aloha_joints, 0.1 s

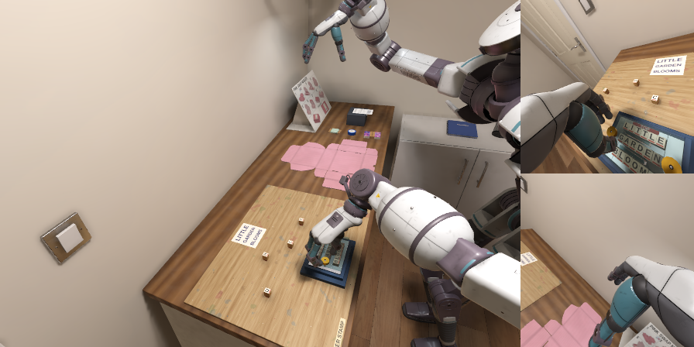R joints 115 60 -47 115 -101 107 -134, 619 -311 1375, 0 0 -100, 100 0 0, 119, tips 21 -14 152, 30 130 154, 6 130 155. L joints 89 69 -77 131 40 -92 97, 603 334 955, 1 0 -100, -80 -60 -1, 38, tips 22 -29 153, 34 -87 155, 9 -87 154. Torso joints 473. Base. Camera 642 915 1644, 19 -81 -56, -98 -18 -8
[1.552, 1.213, -1.336, 2.279, 0.698, -1.614, 1.690, 0.32, 0.022, -0.029, 0.153, 0.034, -0.087, 0.155, 0.009, -0.087, 0.154, 2.008, 1.051, -0.813, 2.001, -1.768, 1.866, -2.337, 1.00, 0.021, -0.014, 0.152, 0.030, 0.130, 0.154, 0.006, 0.130, 0.155, 0.473, 0.000, 0.000, 0.000]

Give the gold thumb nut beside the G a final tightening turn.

[1.552, 1.210, -1.372, 2.273, 0.677, -1.601, 1.716, 0.28, 0.022, -0.031, 0.153, 0.033, -0.086, 0.154, 0.008, -0.085, 0.154, 2.007, 1.051, -0.813, 2.001, -1.768, 1.865, -2.336, 1.00, 0.021, -0.014, 0.152, 0.030, 0.130, 0.154, 0.006, 0.130, 0.155, 0.473, 0.000, 0.000, 0.000]
